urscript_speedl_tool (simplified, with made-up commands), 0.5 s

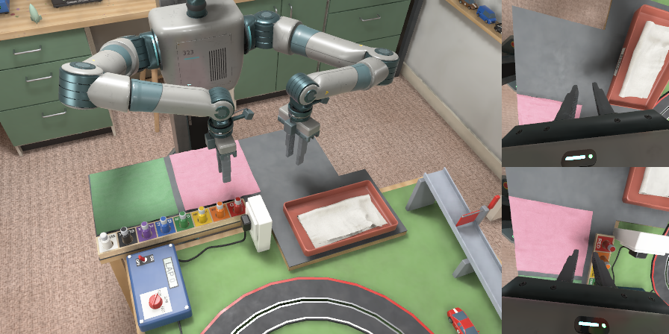R -66 1010 872, 2 100 -7, 33 -7 -94, 34. L 151 1013 947, 0 100 -4, 64 -3 -77, 35. Camera 1130, 1 75 66, 100 -1 0

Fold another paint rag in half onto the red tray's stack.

right: speedl(in_tool([-0.185, -0.016, 0.024, 0.08, 0.00, 0.00]), a=5)
right: rq_move(187)
left: speedl(in_tool([-0.159, -0.065, 0.028, 0.05, 0.03, 0.52]), a=5)
left: rq_move(191)
